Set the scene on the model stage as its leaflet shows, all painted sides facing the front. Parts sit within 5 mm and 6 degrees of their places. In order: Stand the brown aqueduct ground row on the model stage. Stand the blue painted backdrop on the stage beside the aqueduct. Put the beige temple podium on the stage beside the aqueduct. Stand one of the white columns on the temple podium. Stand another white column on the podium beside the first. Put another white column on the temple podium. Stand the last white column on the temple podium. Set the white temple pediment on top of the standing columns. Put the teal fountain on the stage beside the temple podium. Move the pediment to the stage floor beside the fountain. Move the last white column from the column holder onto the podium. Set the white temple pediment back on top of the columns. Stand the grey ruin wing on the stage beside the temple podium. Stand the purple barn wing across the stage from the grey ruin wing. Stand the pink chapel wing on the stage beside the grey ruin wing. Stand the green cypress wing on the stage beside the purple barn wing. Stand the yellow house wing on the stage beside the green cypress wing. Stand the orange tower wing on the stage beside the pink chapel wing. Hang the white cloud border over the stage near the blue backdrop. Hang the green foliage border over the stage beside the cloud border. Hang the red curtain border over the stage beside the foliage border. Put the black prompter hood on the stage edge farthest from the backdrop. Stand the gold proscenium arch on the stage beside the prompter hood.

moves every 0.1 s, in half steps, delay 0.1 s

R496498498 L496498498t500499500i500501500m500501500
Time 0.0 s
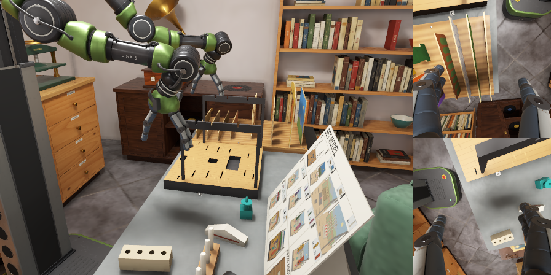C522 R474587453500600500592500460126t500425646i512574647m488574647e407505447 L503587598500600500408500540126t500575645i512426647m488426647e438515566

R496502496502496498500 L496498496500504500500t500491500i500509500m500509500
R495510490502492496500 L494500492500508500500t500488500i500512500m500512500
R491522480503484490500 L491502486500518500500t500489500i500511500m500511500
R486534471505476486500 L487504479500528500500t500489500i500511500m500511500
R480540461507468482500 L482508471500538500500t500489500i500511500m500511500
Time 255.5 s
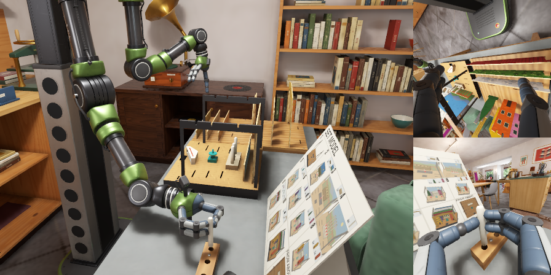C522 R507618393555500417417500445006t500487629i512511630m488511630e418558475 L494583623489583445550552569126t500575646i512426647m488425647e426559595

R498500500500500498500
R500504500497500495500
R500506500
R500506502
R498504500498500498500
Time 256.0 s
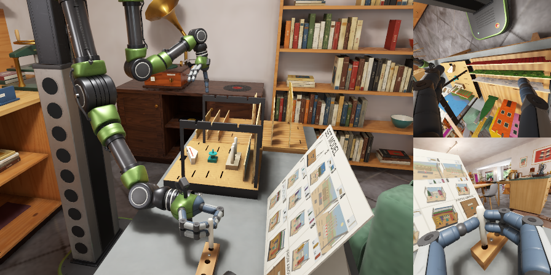C522 R507619393555498417417501445006t500487629i512511630m488511630e421557473 L494584623489583445550552569126t500575646i512426647m488425647e426559595

R498506502
R498506502
R498508502
R500506500
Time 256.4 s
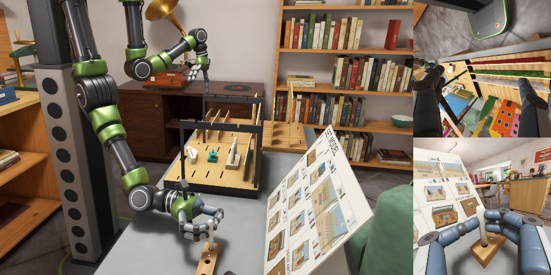C522 R507620393555497417417501445006t500487629i512511630m488511630e422556471 L494583623489583445550552569126t500575646i512426647m488425647e426559595

R500508500
R498510500
R498512500
R498512500
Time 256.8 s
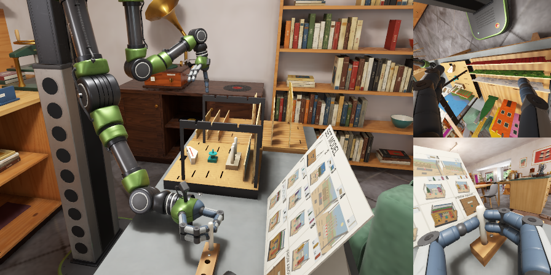C522 R507622393555497417417501445006t500487629i512511630m488511630e425555468 L494584623489583445550552569126t500575646i512426647m488425647e426559595

R498514500
R498512500
R498510500
R498506500
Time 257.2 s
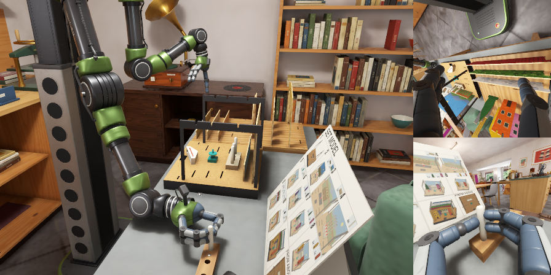C522 R507624393555497417417501445006t500487629i512511630m488511630e429553464 L494584623489583445550552569126t500575646i512426647m488425647e426559595

hold
hold
Ri500499500
Rm500498499
R500498502i500499500
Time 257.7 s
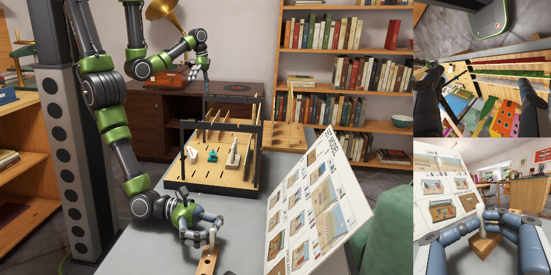C522 R507625393555497417417501445003t500489628i512509629m488510630e431552462 L494583623489583445550552569126t500575646i512426647m488425647e426559595

Rm500499500
Ri500501500m500501500
Rt500498500i500502500m500502500
Rt500497500i500504500m500503500
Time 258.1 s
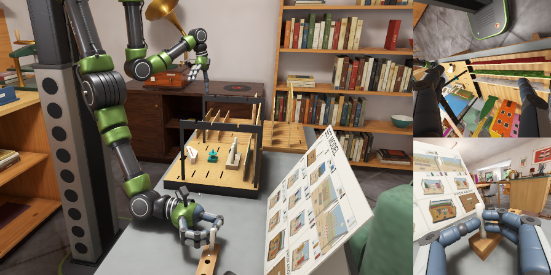C522 R507625393555497417417501445003t500489628i512509629m488510630e431552462 L494583623489583445550552569126t500575646i512426647m488425647e426559595

Rt500495500i500505500m500505500
Rt500487501i500513501m500513500
Ri500512501
Rt500491501
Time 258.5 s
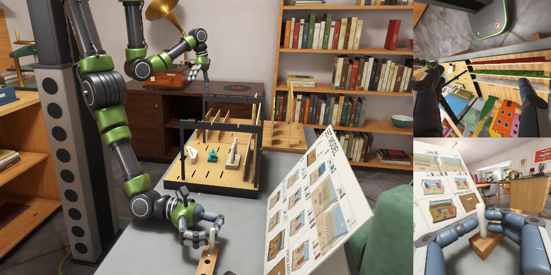C522 R507625393555497417417501445020t500480628i512517630m488519630e431552462 L494583623489583445550552569126t500575646i512426647m488425647e426559595

Ri500505501
Rt500499501m500501501
R495498505
R490494515
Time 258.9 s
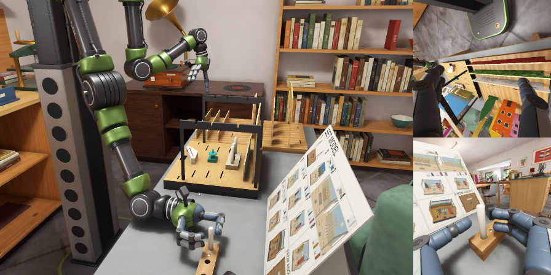C522 R507625393555497417417501445032t500475629i512524631m488524630e431552462 L494583623489583445550552569126t500575646i512426647m488425647e426559595

R484492522
R479486527
R479486529
R479488529
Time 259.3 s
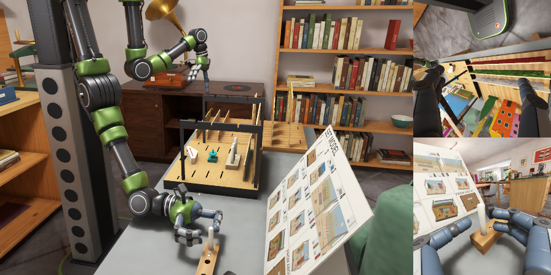C522 R505624397555498417417501445032t500475630i512524631m488524631e422557472 L494583623489583445550552569126t500575646i512426647m488425647e426559595

R481488527
R481488527
R482490521
hold
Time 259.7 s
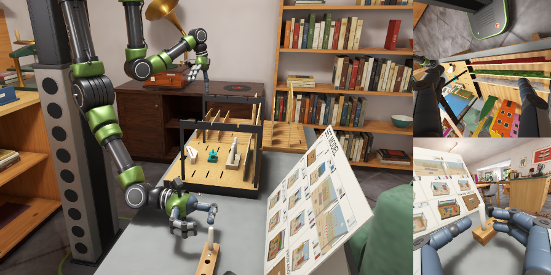C522 R502622402555498417417501445032t500475630i512524631m488524631e415558479 L494584623489583445550552569126t500575646i512426647m488425647e426559595

hold
hold
hold
Rt500499500m500501500
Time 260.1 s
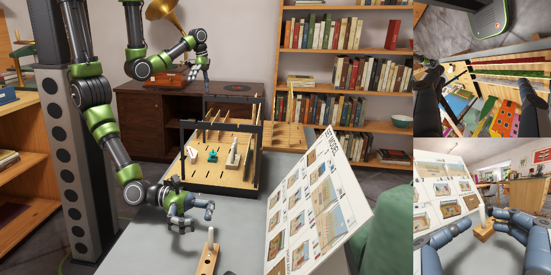C522 R501621403555498417417501445032t500475630i512524631m488524631e414558480 L494584623489583445550552569126t500575646i512426647m488425647e426559595

Rt500493506i500506505m500506505
Rt500478515i500521514m500521514
Rt500462516i500538516m500538516
Rt500462510i500542510m500542510
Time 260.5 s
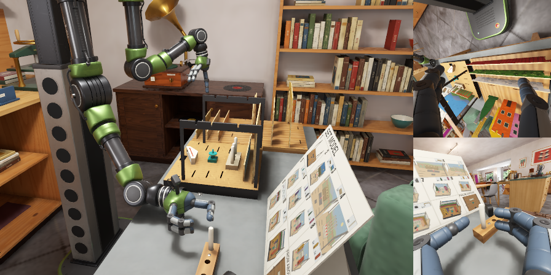C522 R501621403555497417417501445059t500461640i512537641m488537641e414558480 L494584623489583445550552569126t500575646i512426647m488425647e426559595

hold
Rt500487499i500514499m500513499
Rt500493499i500504499
Rt500496499
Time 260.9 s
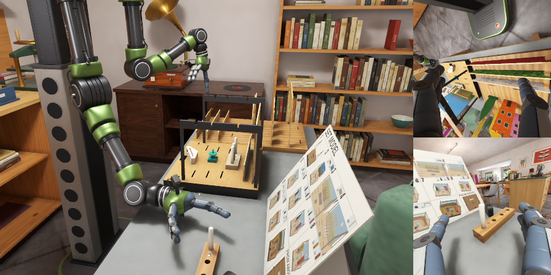C522 R501621403555497417417501445126t500428646i512574647m488573647e414558480 L494584623489583445550552569126t500575646i512426647m488425647e426559595

Rt500504500i500496500m500497500
R500498502499500506500t500512500i500488500m500489500
R500498500498500512500
R500496500496500524500t500510499i500490499m500490499
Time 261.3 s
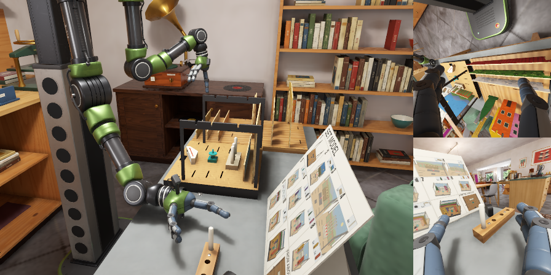C522 R501621403555499417417499445111t500435646i512564647m488564648e413559481 L494584623489583445550552569126t500575646i512426647m488425647e426559595

R500494500495498532500t500510499i500490499m500491499
R498494500494498539500t500511500i500489500m500490500
R498492498491496543500t500512500i500488500m500489500
R499492496491496545500t500512500i500488500m500489500
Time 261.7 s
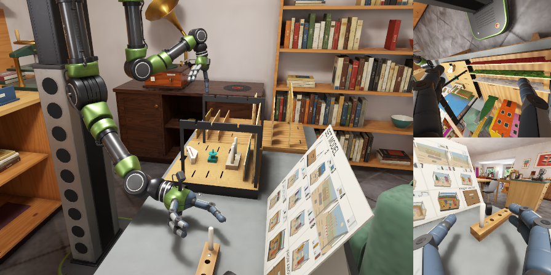C522 R501621403556507417420479444087t500448646i512551647m488553647e408559486 L494584623489583445550552569126t500575646i512426647m488425647e426559595

R501492496490494547500t500512500i500488500m500489500
R501492496490494547500t500512500i500488500m500489500
R501492496490492547500t500512500i500488500m500488500
R499492496490492547500t500512500i500488500m500488500
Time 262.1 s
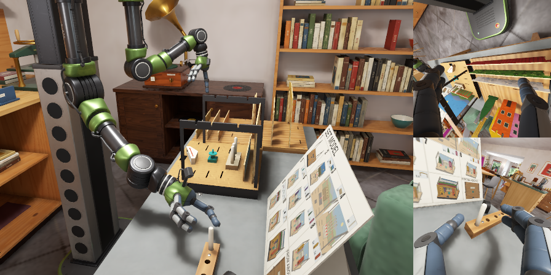C522 R502620402556518419431455443059t500462646i512537647m488539647e405559489 L494584623489583445550552569126t500575646i512426647m488425647e426559595

R499492496490490547500t500512500i500488500m500488500
R499492496490490547500t500512500i500488500m500488500
R499494494493488545500t500507500i500489500m500487500
R499494494493488545500t500505500i500495500m500494500
